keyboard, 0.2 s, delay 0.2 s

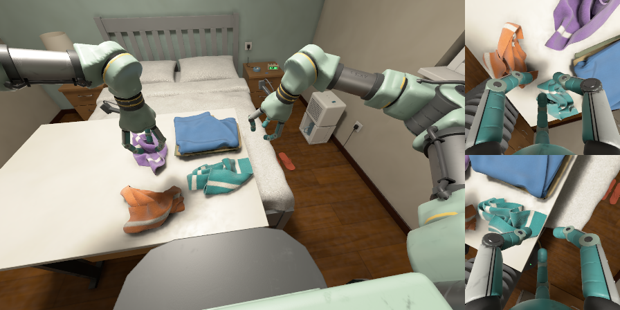R 102 387 464, -28 94 20, 96 27 8, 41, tips 0 -29 146, 25 15 146, -25 14 146. L -261 383 382, -9 100 3, -25 -5 97, 39, tips 0 28 147, 23 -14 146, -24 -14 146. Base. Head -8 48. Camera 1409, 0 75 67, 100 0 0

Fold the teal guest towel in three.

R> a5 f11 k2 e2 l1 L> d11 f9 s2 k2 q6 l4
